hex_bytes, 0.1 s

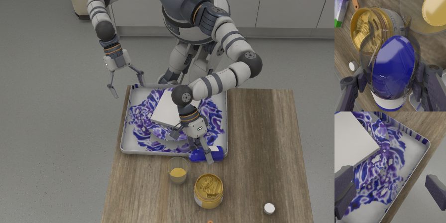R -199 1031 877, 29 82 -50, -87 0 -50, 100. L 63 1083 615, 29 82 -49, -48 57 67, 54. Camera 1194, -5 80 60, 100 6 0

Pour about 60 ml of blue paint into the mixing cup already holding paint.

8008008008008008002A58167FB7F384576286E955
